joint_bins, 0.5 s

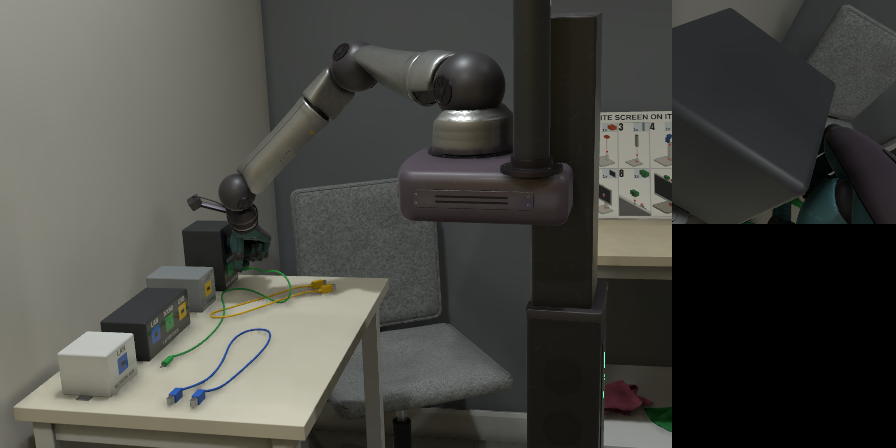R joints 40 87 41 70 71 -56 -50, 625 -251 32, 11 4 -99, 14 -99 -3, 0, tips 19 36 105, 19 55 108, 6 45 63, -10 43 56, -22 42 51. Torso joints 844. Base. Camera -227 1430 615, 34 -91 -25, -94 -34 -5

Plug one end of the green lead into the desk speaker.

128 128 128 127 128 128 128 0 129 138 120 131 119 119 128 128 128 128 128 128 128 128 128 128 128 128 128
